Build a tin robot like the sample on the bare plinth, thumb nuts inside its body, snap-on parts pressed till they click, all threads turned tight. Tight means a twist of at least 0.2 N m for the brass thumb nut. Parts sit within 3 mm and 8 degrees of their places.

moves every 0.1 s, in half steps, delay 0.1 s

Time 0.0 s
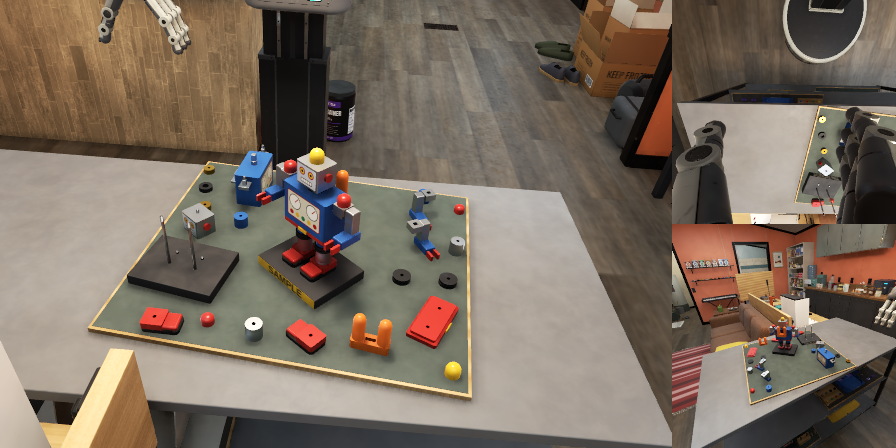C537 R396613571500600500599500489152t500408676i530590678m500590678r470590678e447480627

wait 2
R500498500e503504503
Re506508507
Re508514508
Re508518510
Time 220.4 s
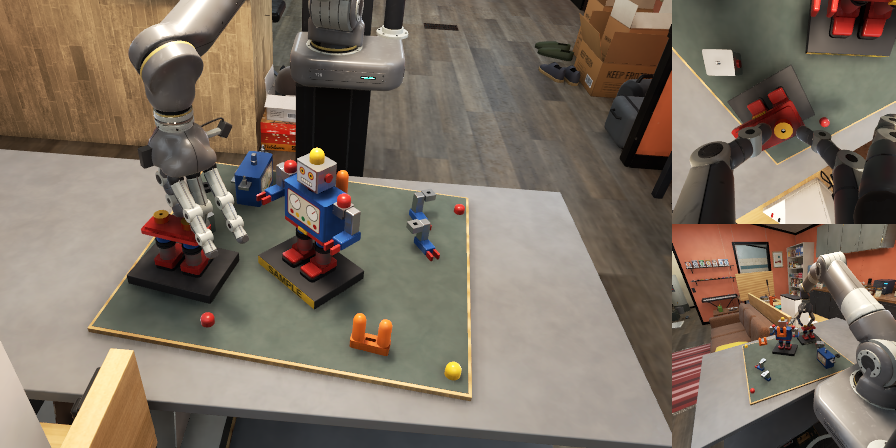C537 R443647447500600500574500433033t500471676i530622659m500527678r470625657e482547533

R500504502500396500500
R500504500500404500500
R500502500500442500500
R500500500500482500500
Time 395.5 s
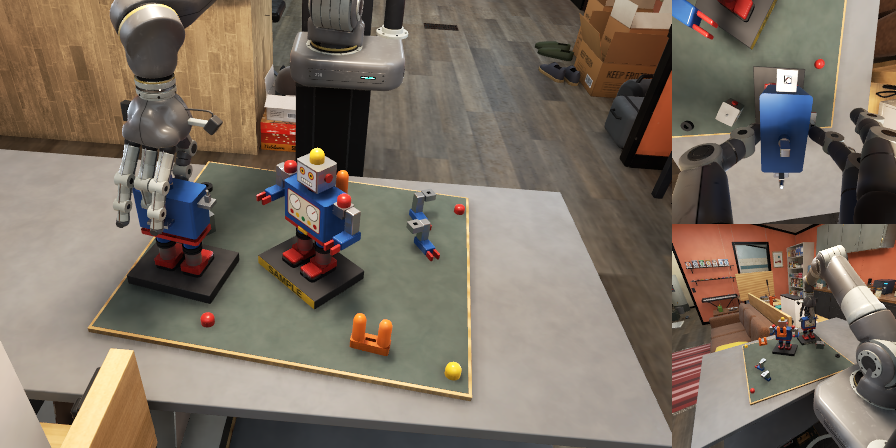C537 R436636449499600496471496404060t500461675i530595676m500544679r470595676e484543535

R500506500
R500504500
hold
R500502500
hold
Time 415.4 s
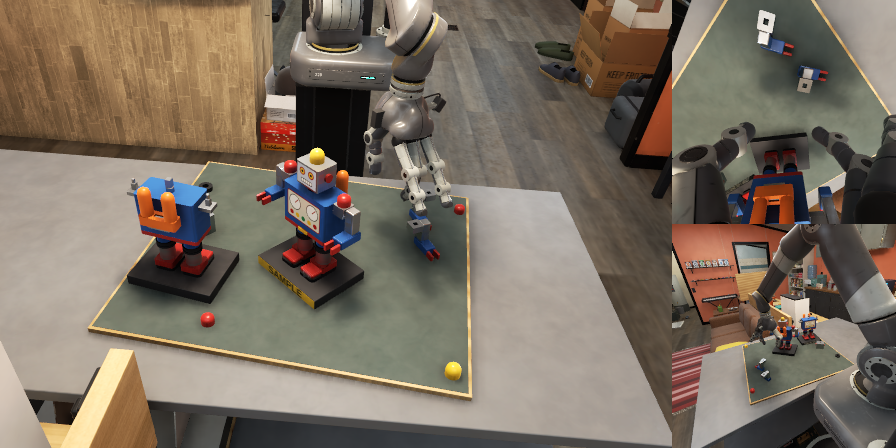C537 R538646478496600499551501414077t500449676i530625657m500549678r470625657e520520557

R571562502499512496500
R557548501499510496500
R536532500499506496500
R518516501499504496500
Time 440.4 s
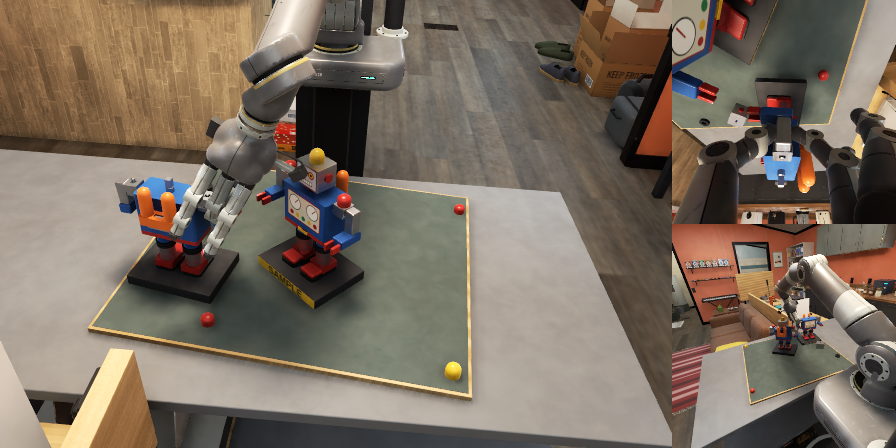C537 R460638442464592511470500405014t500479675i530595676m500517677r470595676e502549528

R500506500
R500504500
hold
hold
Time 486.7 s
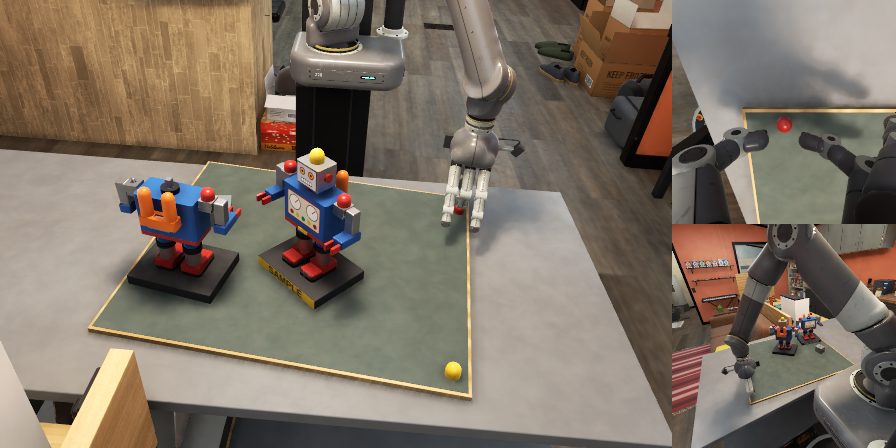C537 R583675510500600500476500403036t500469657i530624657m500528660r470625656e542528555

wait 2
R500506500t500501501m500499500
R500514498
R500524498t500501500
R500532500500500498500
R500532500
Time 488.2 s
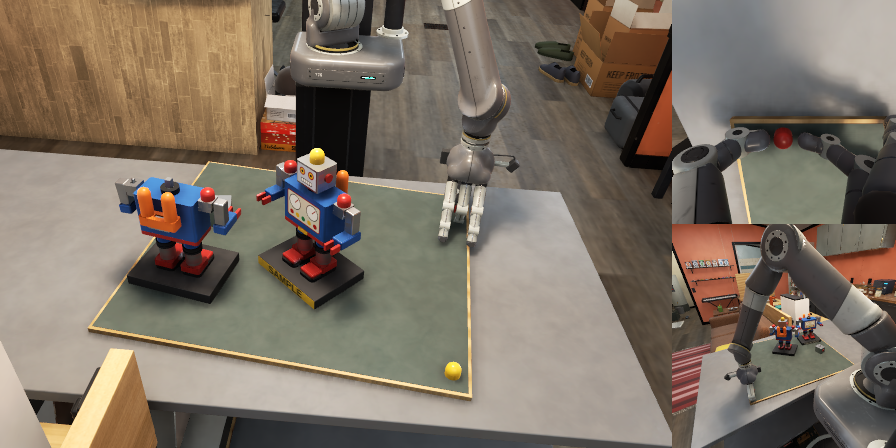C537 R583685510500600500476500403031t500472658i530624657m500526660r470625656e545533550

R500502500t500503500m500495500
Rt500503500m500495500
Rt500503500
Rt500504500m500495500
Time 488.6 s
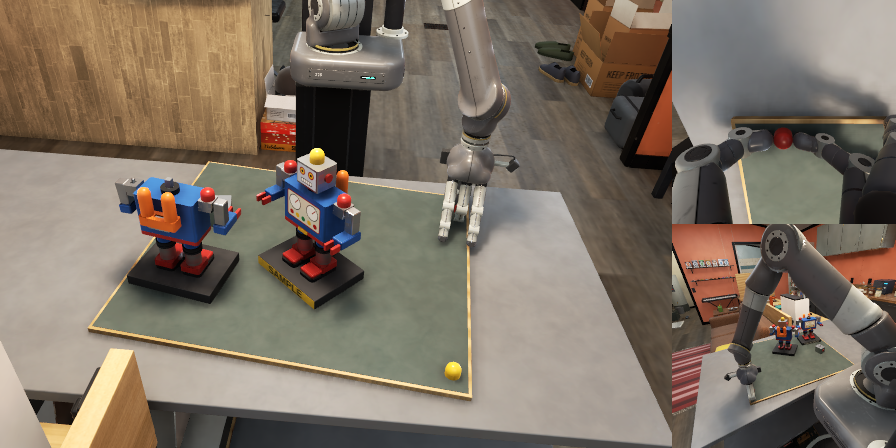C537 R583685510500600500476500403023t500474658i530624657m500520660r470625656e545534550

Rt500504500m500500501
Rt500501499i500499501m500498499r500499501
Rt500502498i500496504m500495497r500493506
Rt500503498i500493506m500493497
Ri500492506m500494497r500493506
Rt500504499i500492506m500494498r500492506
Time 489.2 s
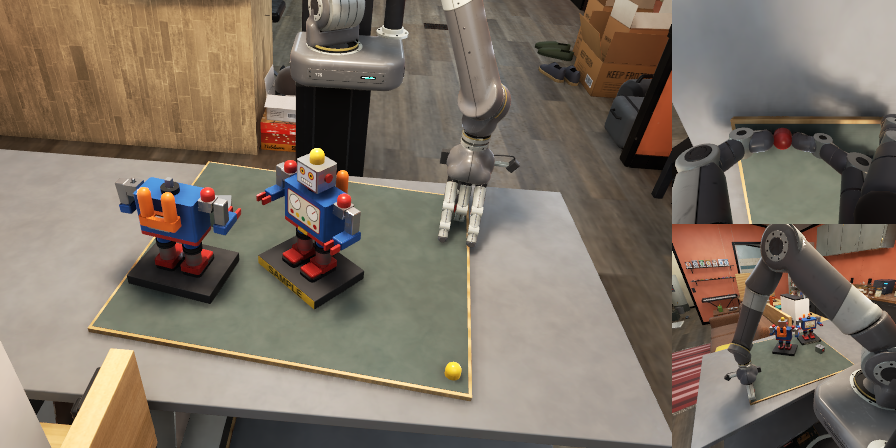C537 R583685510500600500476500403020t500475657i530621660m500518659r470621660e545534550

Ri500492506r500492506
Rt500505498i500492506m500494498r500492506
Ri500492506r500492506
hold
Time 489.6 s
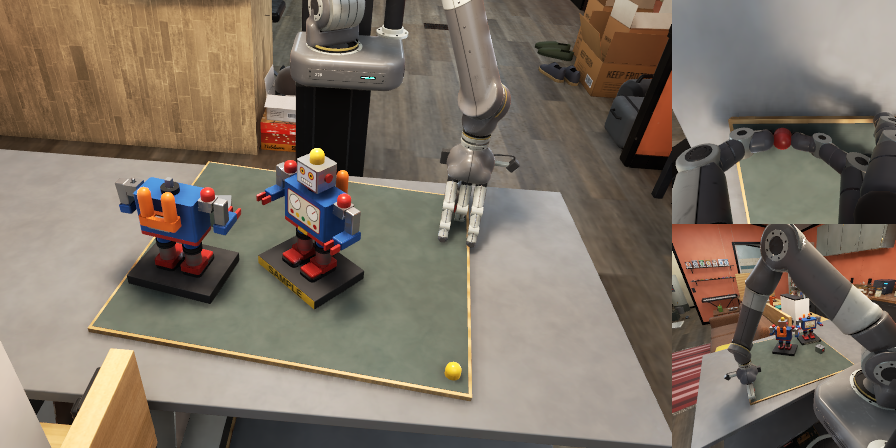C537 R583685509500600499476499403019t500476658i530616664m500518659r470617663e545533550

R499502504i500492505r500492505
R497492505
R490480504i500492505r500492505
R472462503i500492505r500492505
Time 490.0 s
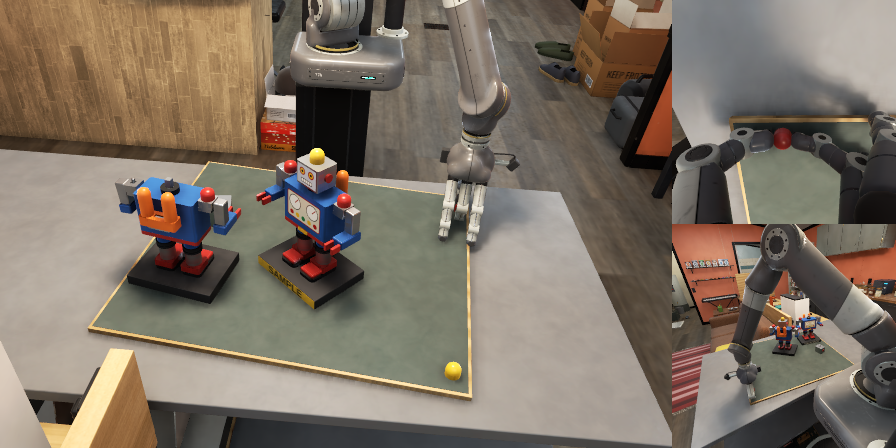C537 R582684509500600499476499403019t500476658i530611667m500518659r470612667e545532551

R453444498502500500500i500492505r500492505
R433432497i500492505r500492505
R416428498i500492504r500491504
R406430497
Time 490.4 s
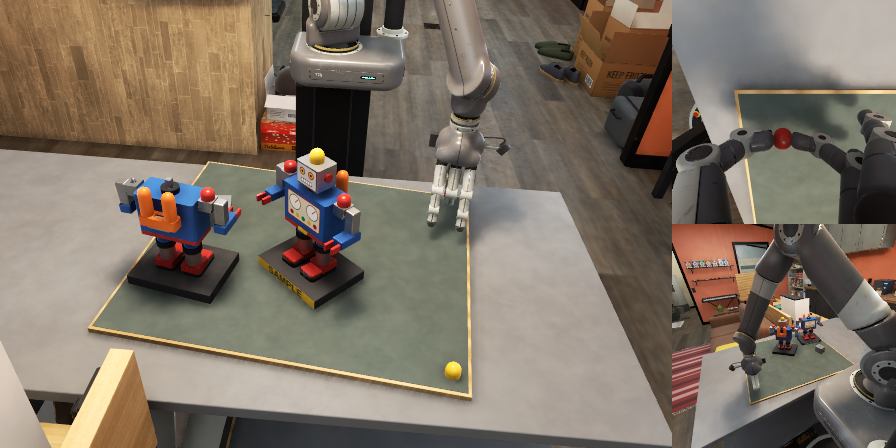C537 R573672509500600499476500403019t500476658i530602673m500518659r470602673e536524556

R402432498
R402432498i500497501r500498501
R402432498
R402432496
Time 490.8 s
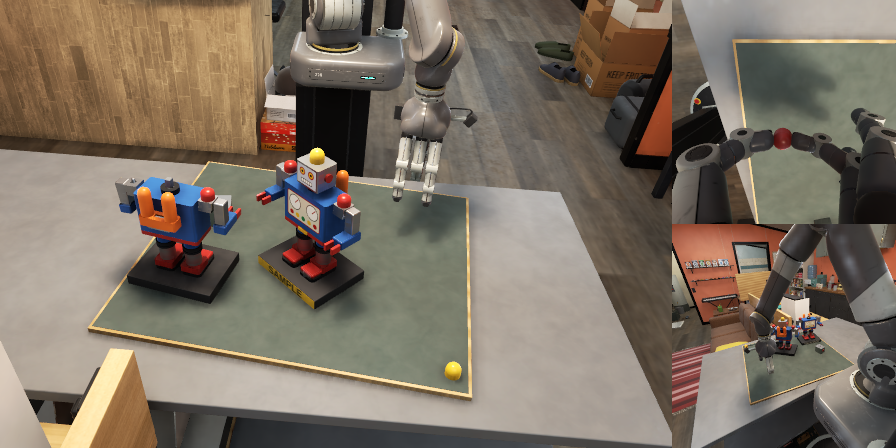C537 R552657509501600499476500403019t500476658i530596676m500518659r470596675e521514568

R404432496
R402432496
R402432496
R402432496
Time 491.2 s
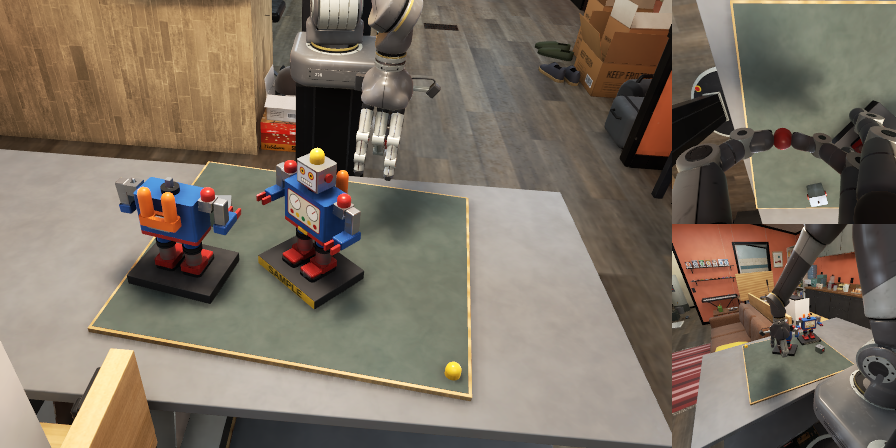C537 R530642508501600499476500403019t500476658i530594676m500518659r470595676e512507581

R402432496
R402432496
R402432494
R402440486
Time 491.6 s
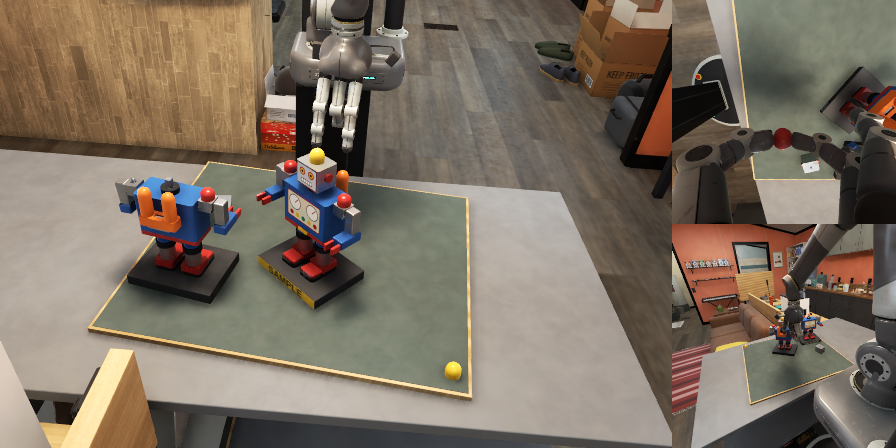C537 R509627508501600500476500403019t500476658i530594676m500518659r470595676e507505592

R403450476
R402466460
R402480447
R404492437
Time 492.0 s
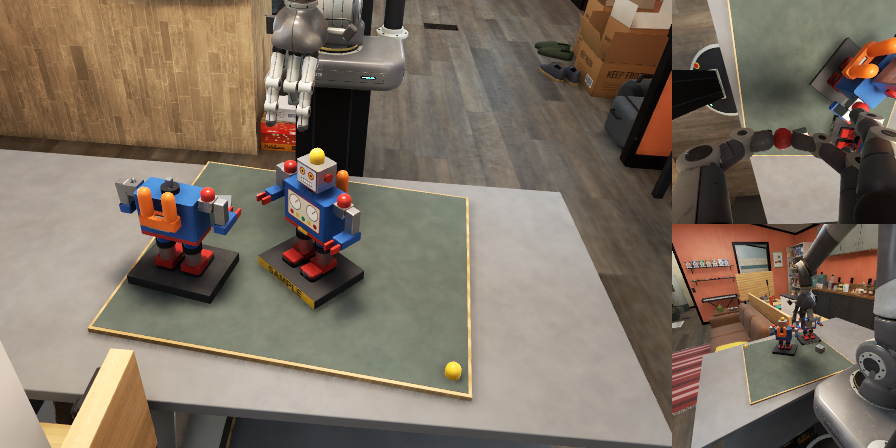C537 R488615503501600500476500403019t500476658i530594676m500518659r470595676e504505591

R403498431
R405500429
R405500429
R405500429
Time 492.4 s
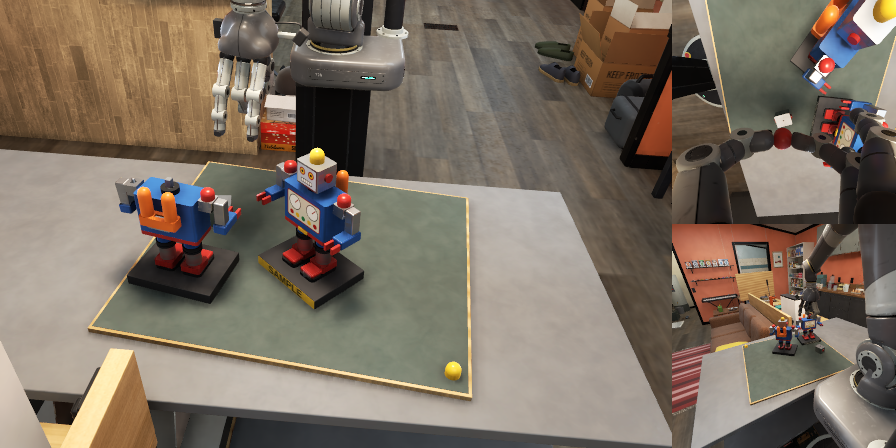C537 R466614488501600501476501403019t500476658i530594676m500518659r470595676e497510575

R405500429
R405498429
R405498431
R408500432
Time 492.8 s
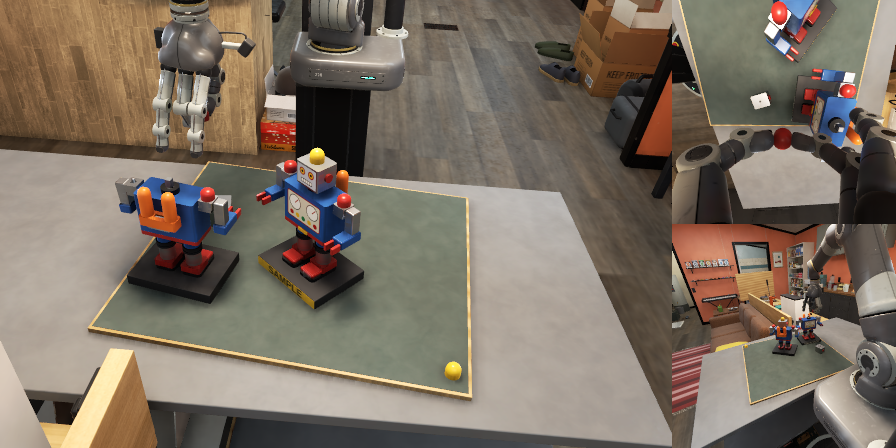C537 R445614472501600501476501403019t500476658i530594676m500518659r470595676e487521558

R412504434
R423520442
R439538451
R458554468
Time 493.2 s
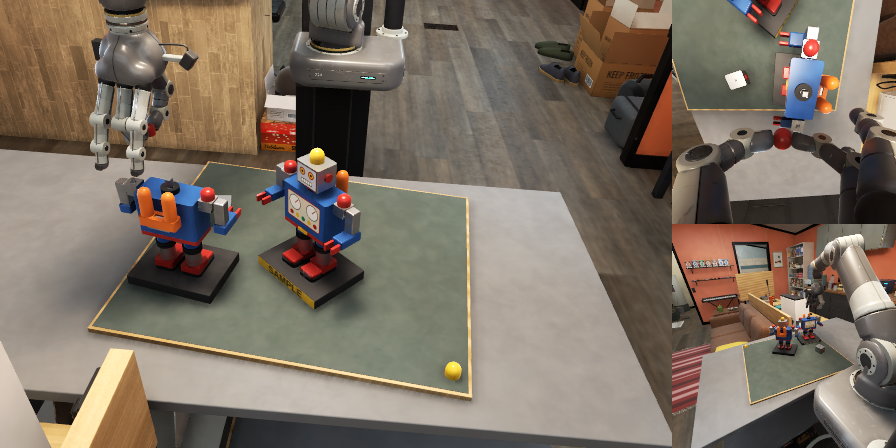C537 R426616458501600501476501403019t500476658i530594676m500518659r470595676e475538543

R477562484
R493554493
R502538498
R502518498
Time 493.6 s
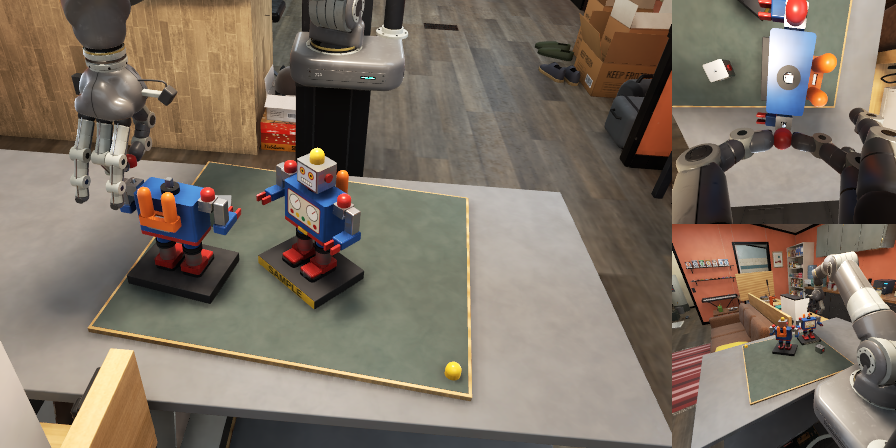C537 R420628454501600501476501403019t500476658i530594676m500518659r470595676e470548537

hold
hold
hold
hold
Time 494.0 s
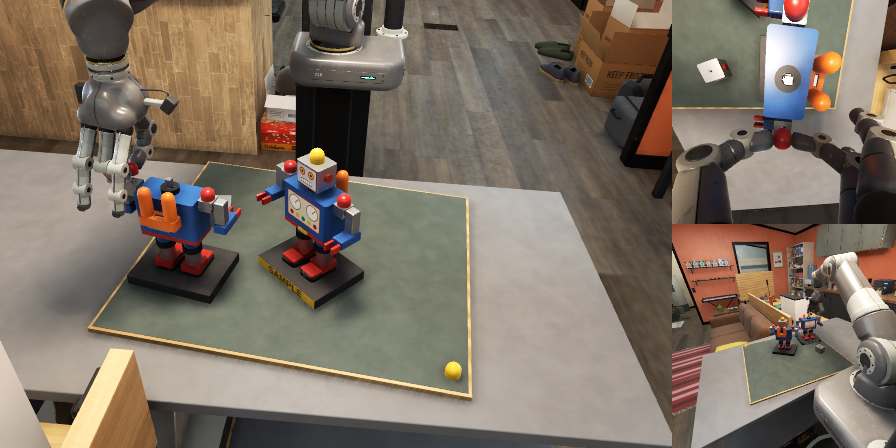C537 R420630454500600500476500403019t500476658i530594676m500518659r470595676e470548537

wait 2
R500502500
R500504502
R502508502
R502510500
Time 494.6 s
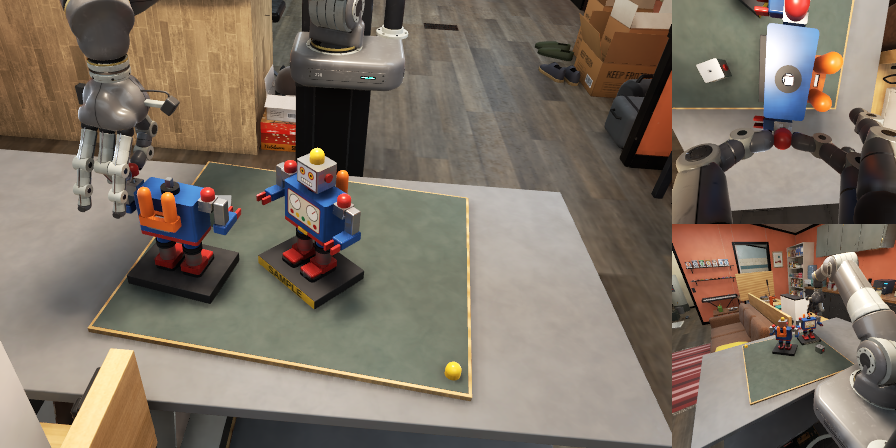C537 R420631454500600500476500403019t500476658i530594676m500518659r470595676e470548537

R502512500500500498500
R500512500
R498510500
R500508500
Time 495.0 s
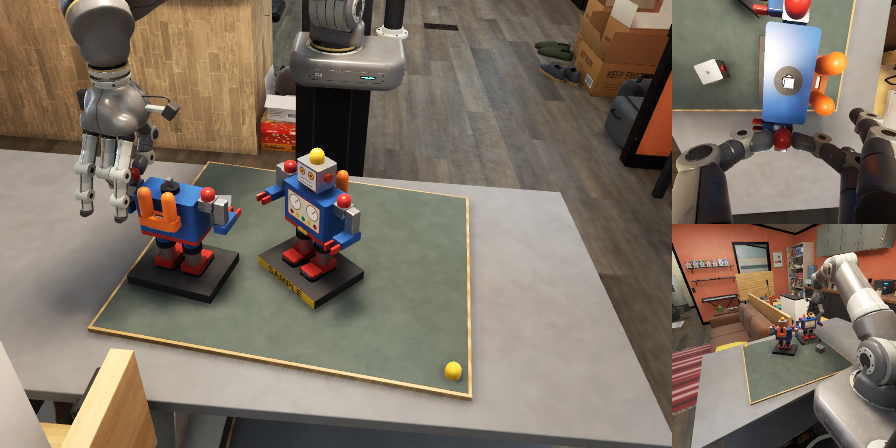C537 R420633454501600500476500403019t500476658i530594676m500518659r470595676e470549537

R500508500
R500508500
R498508502
hold
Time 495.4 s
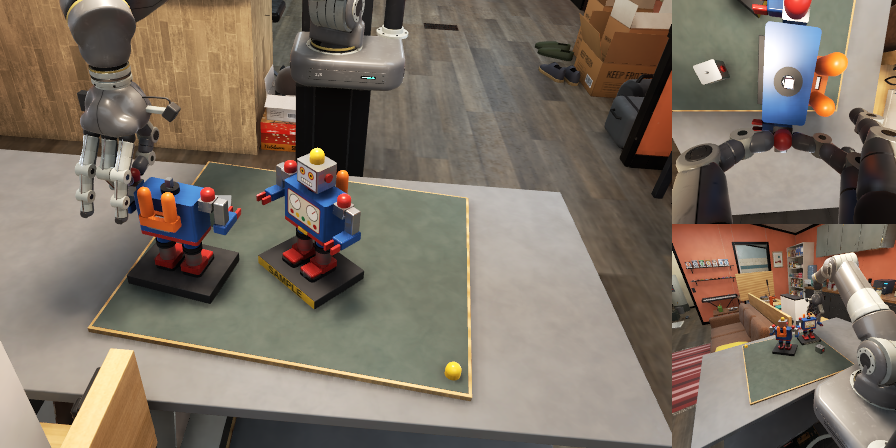C537 R420634453501600500476500403018t500477657i530594676m500518659r470595676e470549537

hold
R498504500
R498500500
R500496500
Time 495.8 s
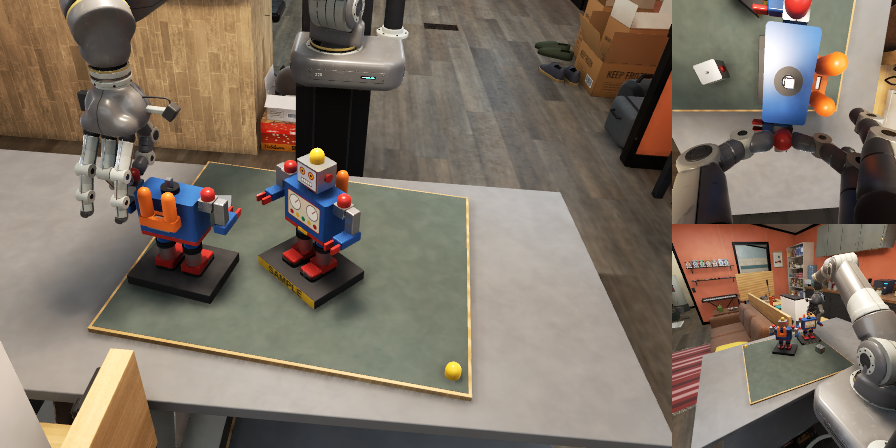C537 R420634454501600500476500403018t500477657i530594676m500518659r470595676e470549537

R500492500
R500490500
R500490500
hold
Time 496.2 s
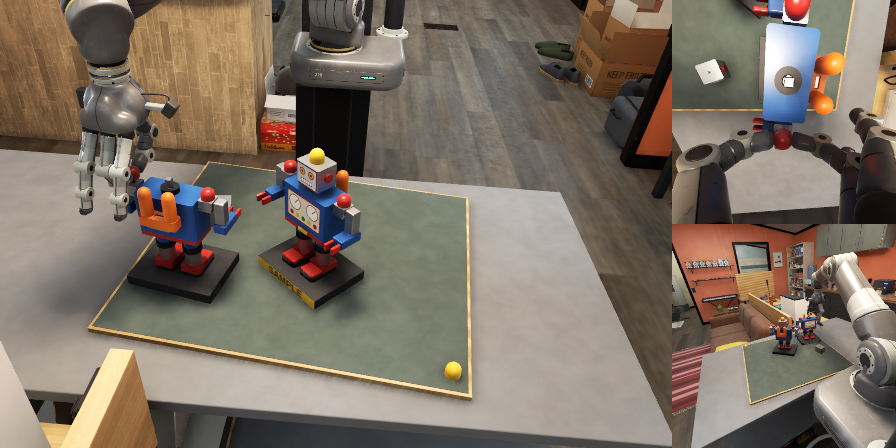C537 R420632454501600500476500403019t500476657i530594676m500518660r470595676e470549537

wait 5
R500500502
R500502502500500498500
R500504502
R500508500497500496500
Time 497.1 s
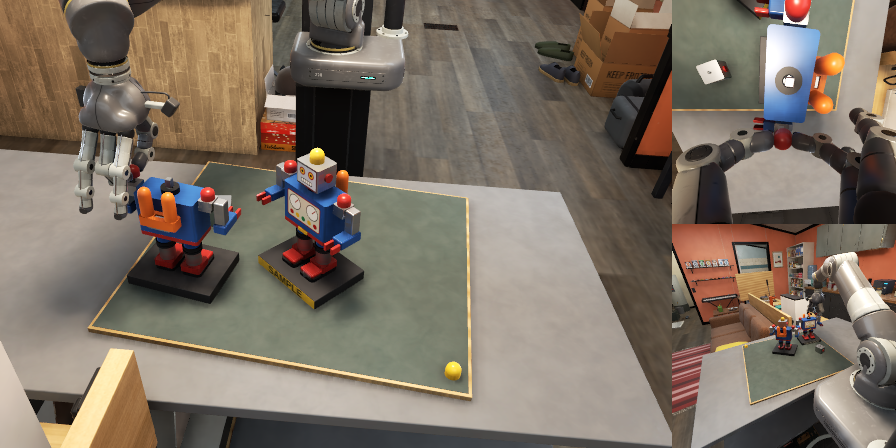C537 R420632454502600500476500403019t500476657i530594676m500518660r470595676e470548537

R500510500
R498510502
R500508502
R502506500
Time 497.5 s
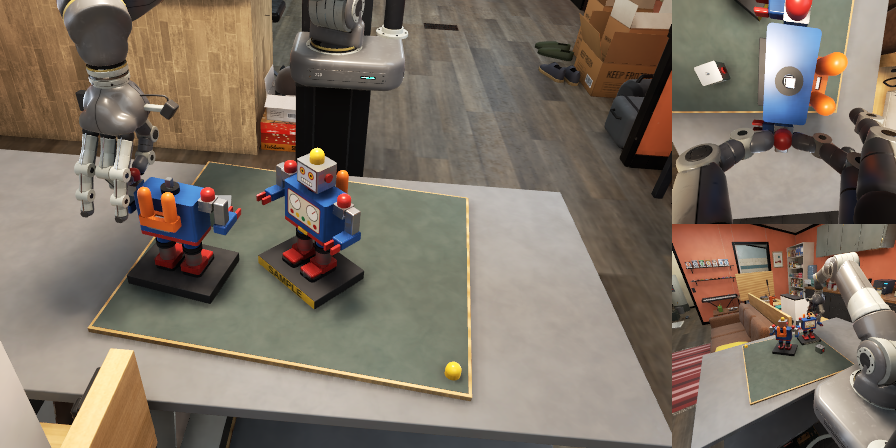C537 R420634454503600499476500403019t500476657i530594676m500518660r470595676e469549538

hold
hold
hold
Rt500502500m500496499
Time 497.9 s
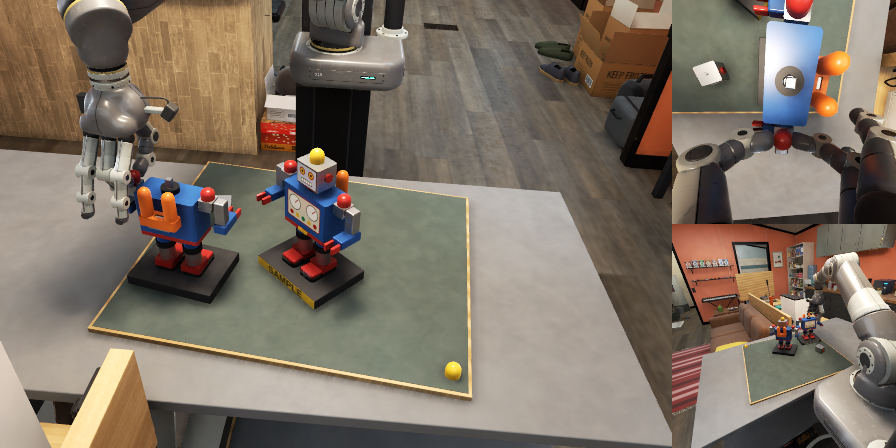C537 R420635454503600499476500403019t500476657i530594676m500518660r470595676e469549538

Rt500501500m500499500
Rt500498500m500501500
Rt500497500m500503500
Rt500497499m500503499
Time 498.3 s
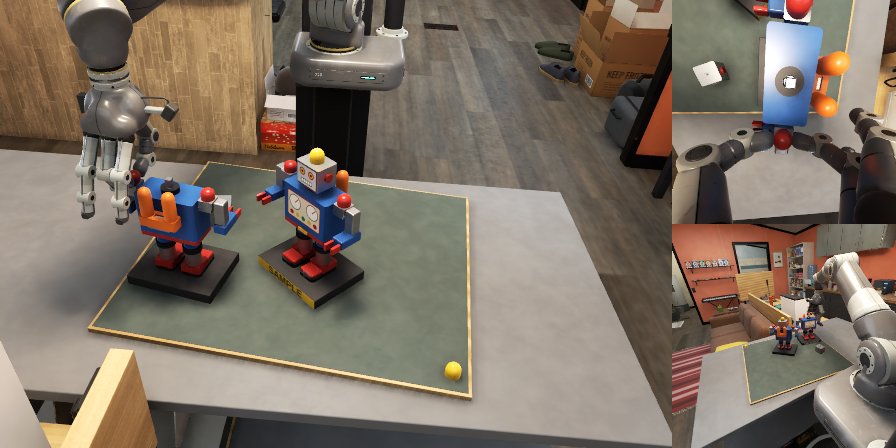C537 R420635454503600499476500403020t500476658i530594676m500519660r470595676e469549538

hold
Rt500499500i500510495m500503500r500510495
Rt500500501i500517491r500519489
Ri500517491r500520488
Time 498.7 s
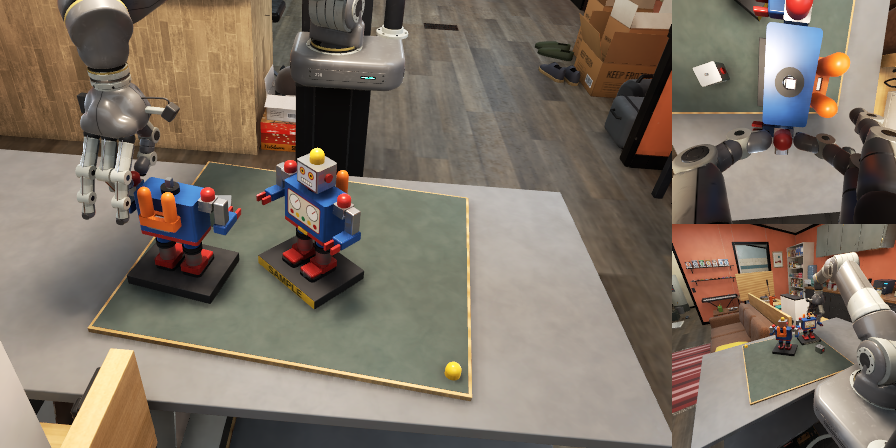C537 R420635454503600499476500403026t500473657i530596676m500522659r470596675e469549538

Rt500501500i500516490r500519487
R498498500t500501500i500514489r500513491
R498496502502500502500i500511491r500508494
R498494502503500504500i500507494r500504497
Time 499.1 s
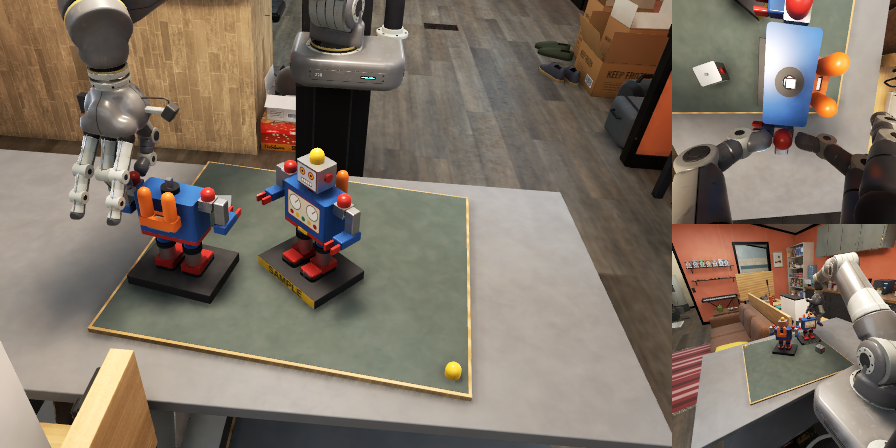C537 R420634454503600499476500403027t500473658i530617663m500524660r470620661e469549538

R498494502501500506500i500504497
R498494502r500501499
hold
hold
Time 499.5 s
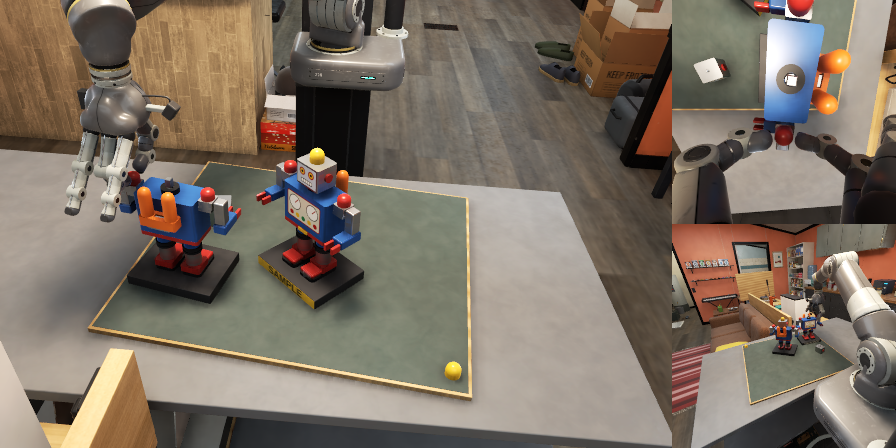C537 R420633454500600500476500403027t500474658i530625657m500524660r470624657e470548538

Rr500502498
R500500500
Rt500505500m500496500r500502498
hold
Rt500505500m500495500
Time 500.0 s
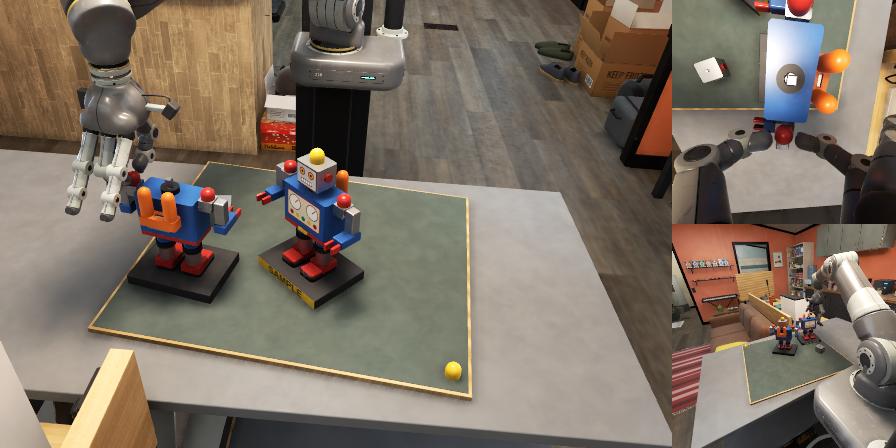C537 R420633454500600500476500403025t500474658i530624657m500523660r470623659e470548538

Rt500504500m500495500
Rm500496500
Rt500498500m500500501
Rt500505496i500497502m500489494r500501499
Rt500512492i500494505m500478486r500498502
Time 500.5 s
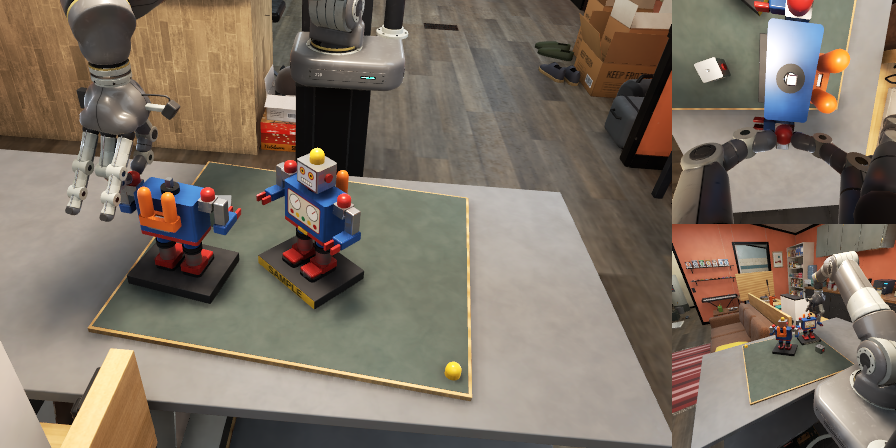C537 R420633454500600500476500403017t500479658i530624657m500519660r470622660e470548538

Rt500511493i500493506m500480488r500495504
Rt500513493i500492506m500478488r500494504
Rt500514493i500492506m500477487r500495504
Rt500514492i500492506r500498501
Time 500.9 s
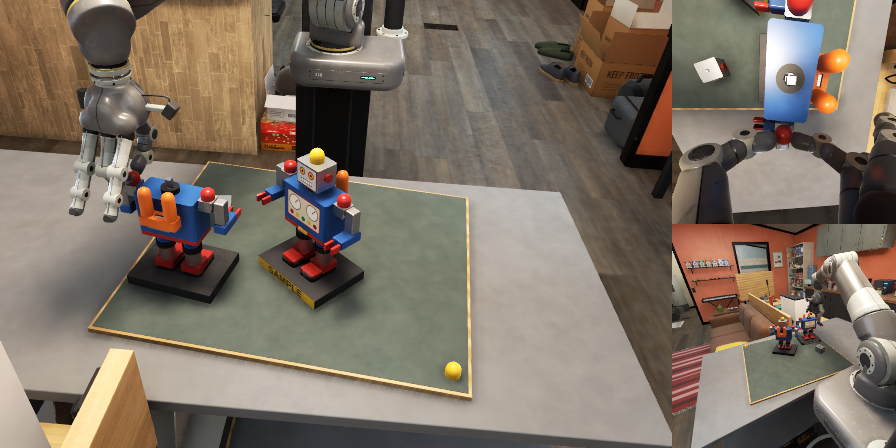C537 R420633454500600500476500403016t500479658i530616664m500518660r470613667e470548538

R500502500i500492505m500476486r500501500
R500506500t500515491i500493505m500475485
R500508500i500495503r500501499
R500514500t500516491i500495503m500474484r500498501
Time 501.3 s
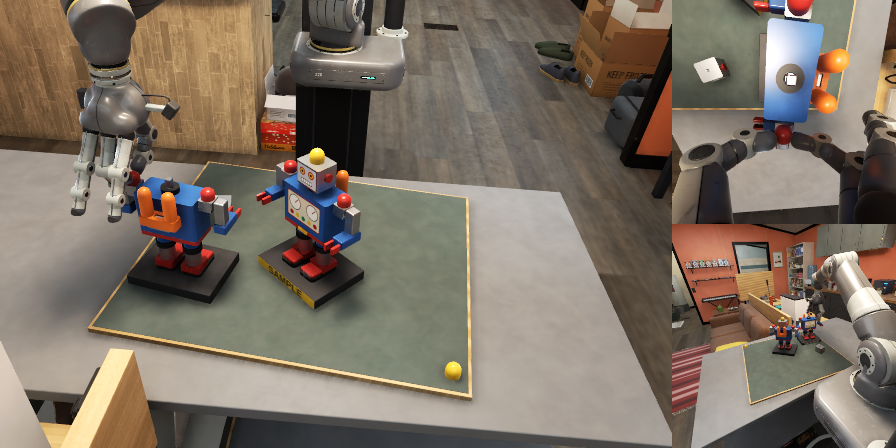C537 R419633454500600500476500403016t500479658i530607670m500518660r470612668e470548538

R500518500502500500500i500497502r500495503
R500524500t500517490i500497502m500473483r500495503
R500528500i500497501m500472482r500494503
R500528502i500499500r500494503
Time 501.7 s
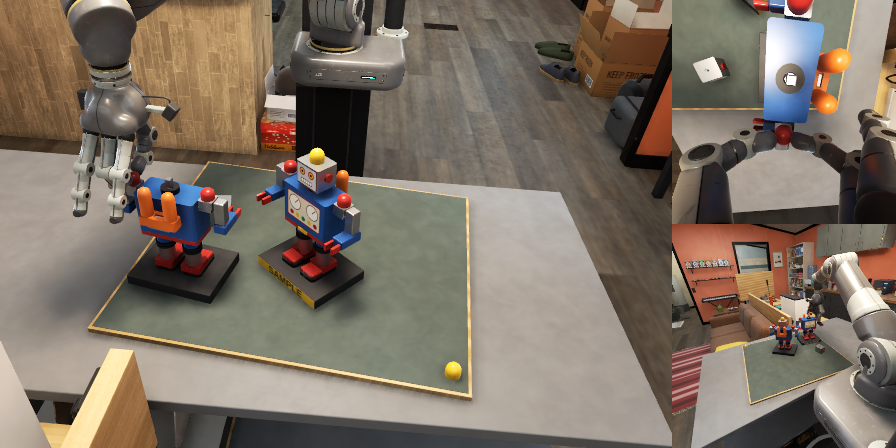C537 R419634454500600500476500403016t500479657i530603673m500519660r470607670e470548537

Rt500518490i500498501m500471482r500494503
R500528500i500496502m500470481r500494503
Rt500518490m500469481r500494503
hold
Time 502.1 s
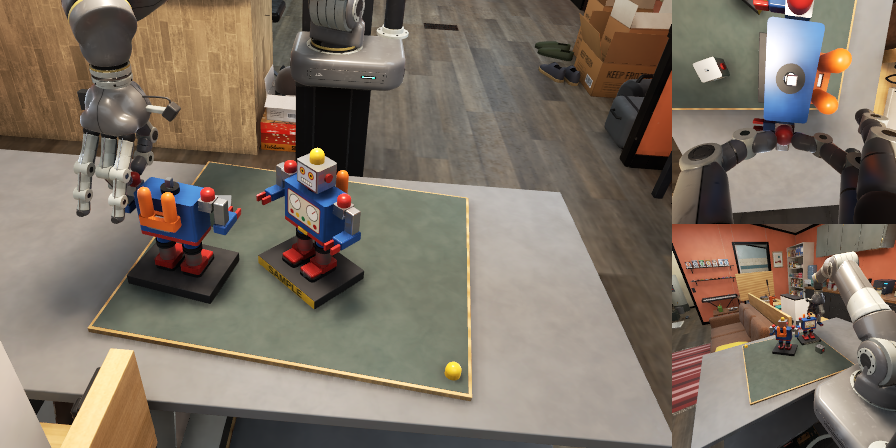C537 R419634454500600500476500403017t500479657i530599674m500519660r470600674e470548537

Ri500497501m500469480r500496502
R500526500
R500522500
R500514500
R500506500
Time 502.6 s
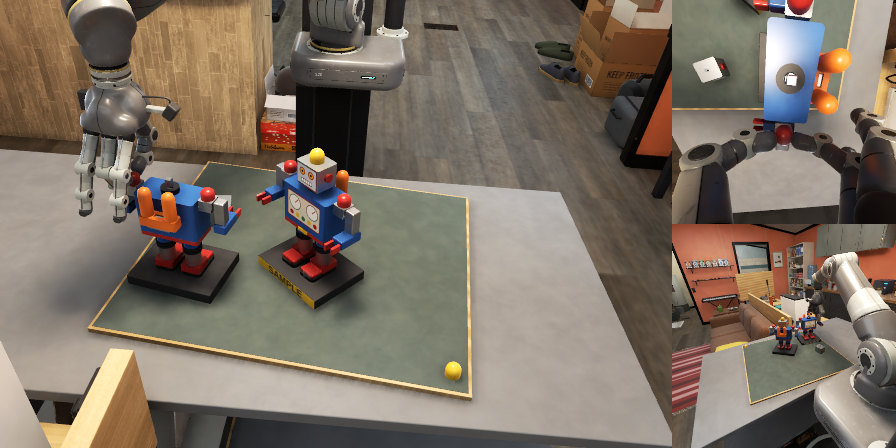C537 R419634454500600500476500403016t500479657i530595676m500519660r470595676e470548537

R500498500
R500494502
R500492502
Rt500519488i500499500m500469479
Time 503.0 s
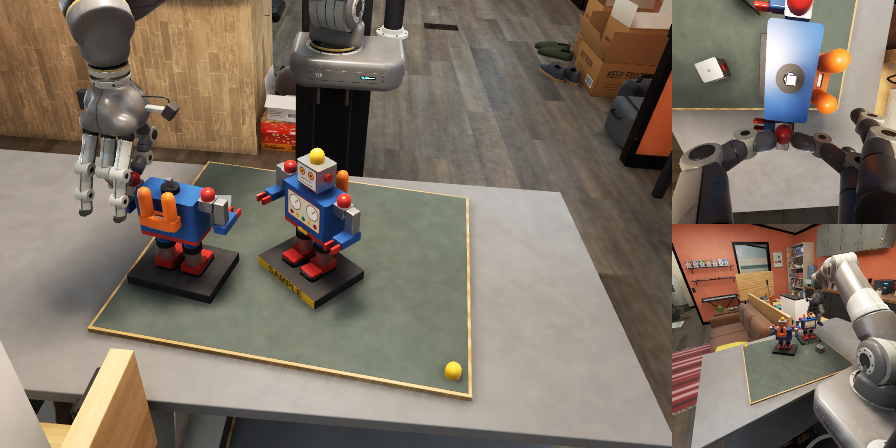C537 R420633454500600501476501403016t500479658i530595676m500518661r470595676e470549537

hold
hold
R500496500
R500500500
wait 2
Rt500510495m500483491
Rt500500499m500499500
Rt500498500m500501500
Rt500497500m500503500
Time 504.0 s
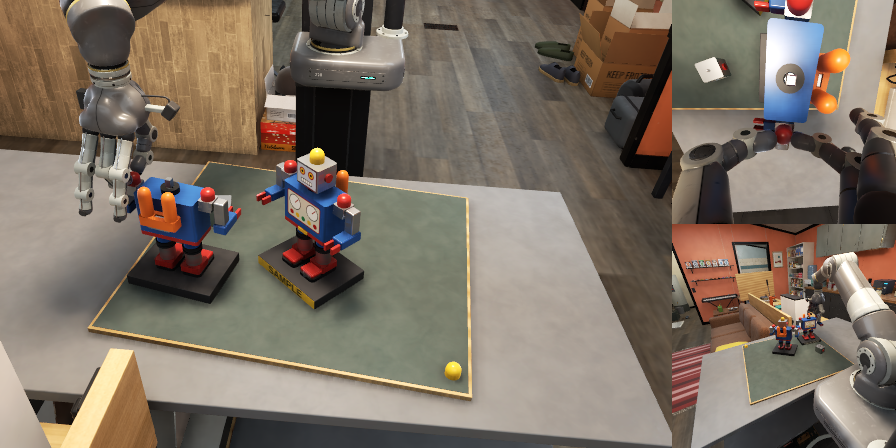C537 R419633454500600501476501403016t500479658i530594676m500518661r470595676e470548537

R500500502t500496500m500505500
Rt500492500i500509496m500508500r500508496
Rt500485501i500516492m500515500r500517491
Rt500483506i500521488m500516506r500523486
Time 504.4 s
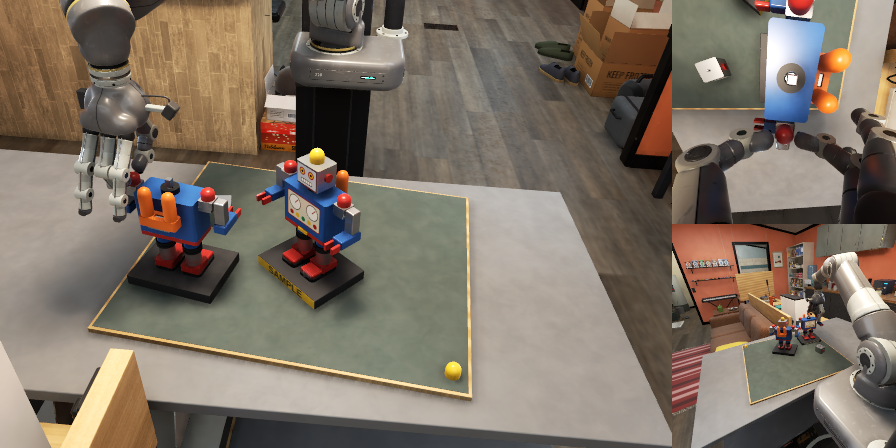C537 R419633454500600501476501403028t500474658i530599674m500525661r470599674e470548537

Rt500487506i500519488r500516489
Ri500514489r500512491
Ri500509493r500508493
Rr500506495
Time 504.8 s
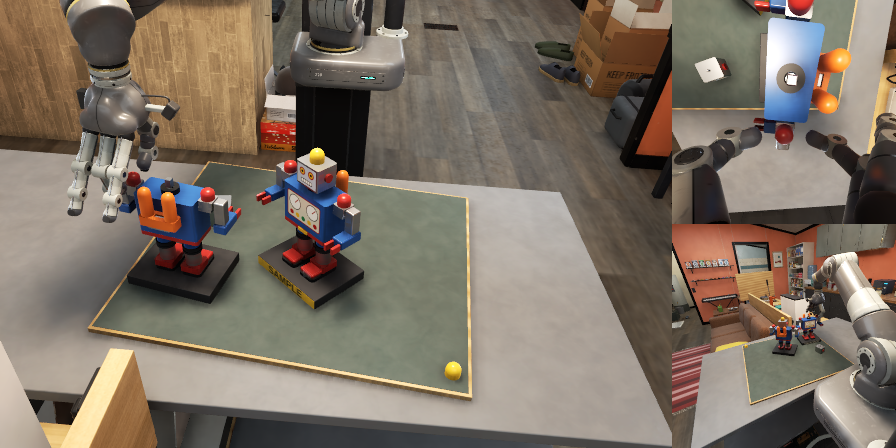C537 R419633454500600500476501403056t500459664i530620661m500539667r470620661e470548537

Ri500503497
Rr500504496
Ri500501499
Ri500503497
